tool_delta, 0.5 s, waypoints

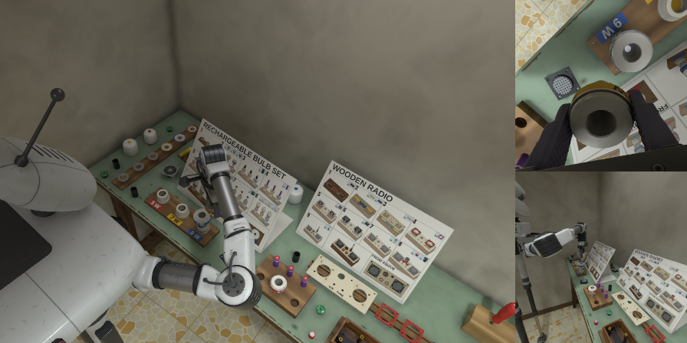R -68 1007 748, 0 100 -1, -41 1 91, 53. Base. Camera 1199, 5 74 67, 100 -7 0

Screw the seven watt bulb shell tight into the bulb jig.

R554623520500500399490
